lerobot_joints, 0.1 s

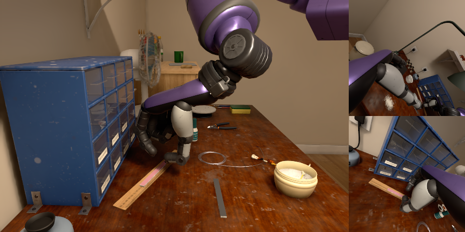R joints -59 135 36 121 -120 89 -29, 662 -549 46, 7 -13 -99, 30 -94 15, 10, tips 30 56 196, 30 108 198, 11 76 129, -17 70 115, -37 68 104. L joints 32 29 -23 112 70 -51 76, 763 62 261, -6 -99 -10, -96 3 29, 168, tips 26 18 216, 37 -182 218, 7 -183 219, -22 -184 213, -49 -181 180. Torso joints 398. Camera 1014 -103 338, -64 -71 -29, -74 67 0
{"right_j1.pos": -59.2, "right_j2.pos": 134.7, "right_j3.pos": 36.3, "right_j4.pos": 121.1, "right_j5.pos": -119.9, "right_j6.pos": 89.0, "right_j7.pos": -29.2, "right_grip.pos": 6, "right_thumb_x.pos": 29.7, "right_thumb_y.pos": 56.0, "right_thumb_z.pos": 195.8, "right_index_x.pos": 30.0, "right_index_y.pos": 108.4, "right_index_z.pos": 197.9, "right_middle_x.pos": 10.7, "right_middle_y.pos": 76.1, "right_middle_z.pos": 129.0, "right_ring_x.pos": -17.1, "right_ring_y.pos": 70.4, "right_ring_z.pos": 115.2, "right_little_x.pos": -37.1, "right_little_y.pos": 68.3, "right_little_z.pos": 103.9, "left_j1.pos": 31.6, "left_j2.pos": 28.9, "left_j3.pos": -22.6, "left_j4.pos": 112.2, "left_j5.pos": 69.7, "left_j6.pos": -50.6, "left_j7.pos": 76.3, "left_grip.pos": 100, "left_thumb_x.pos": 26.3, "left_thumb_y.pos": 18.5, "left_thumb_z.pos": 216.2, "left_index_x.pos": 36.9, "left_index_y.pos": -182.3, "left_index_z.pos": 218.3, "left_middle_x.pos": 7.0, "left_middle_y.pos": -182.9, "left_middle_z.pos": 219.3, "left_ring_x.pos": -21.9, "left_ring_y.pos": -184.0, "left_ring_z.pos": 212.7, "left_little_x.pos": -49.1, "left_little_y.pos": -180.8, "left_little_z.pos": 180.0, "t1.pos": 398.0}

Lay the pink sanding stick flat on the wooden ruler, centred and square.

{"right_j1.pos": -57.4, "right_j2.pos": 138.6, "right_j3.pos": 34.6, "right_j4.pos": 126.2, "right_j5.pos": -123.8, "right_j6.pos": 94.8, "right_j7.pos": -24.5, "right_grip.pos": 6, "right_thumb_x.pos": 29.5, "right_thumb_y.pos": 56.5, "right_thumb_z.pos": 196.0, "right_index_x.pos": 29.9, "right_index_y.pos": 107.7, "right_index_z.pos": 197.6, "right_middle_x.pos": 10.3, "right_middle_y.pos": 76.5, "right_middle_z.pos": 129.9, "right_ring_x.pos": -17.2, "right_ring_y.pos": 70.8, "right_ring_z.pos": 115.5, "right_little_x.pos": -37.1, "right_little_y.pos": 68.2, "right_little_z.pos": 104.5, "left_j1.pos": 31.6, "left_j2.pos": 28.9, "left_j3.pos": -22.7, "left_j4.pos": 112.3, "left_j5.pos": 69.5, "left_j6.pos": -50.6, "left_j7.pos": 76.4, "left_grip.pos": 100, "left_thumb_x.pos": 26.2, "left_thumb_y.pos": 18.5, "left_thumb_z.pos": 216.2, "left_index_x.pos": 36.9, "left_index_y.pos": -182.3, "left_index_z.pos": 218.3, "left_middle_x.pos": 7.0, "left_middle_y.pos": -182.9, "left_middle_z.pos": 219.3, "left_ring_x.pos": -21.9, "left_ring_y.pos": -184.0, "left_ring_z.pos": 212.8, "left_little_x.pos": -49.1, "left_little_y.pos": -180.7, "left_little_z.pos": 180.0, "t1.pos": 397.9}
